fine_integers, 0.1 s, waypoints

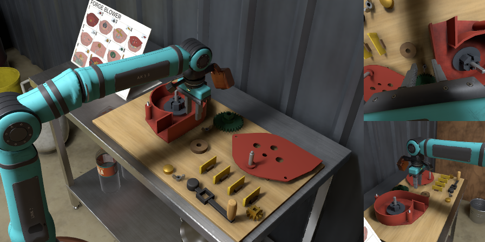R 656 11 121, 0 1 -100, -17 98 1, 37. Base. Camera 47 -880 959, 42 66 -63, 84 -54 0
65604,1116,12057,-2730,31283,108,3697,0,0,0

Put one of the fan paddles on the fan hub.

64335,-5474,10849,-2807,31320,8,3096,38,11,-8
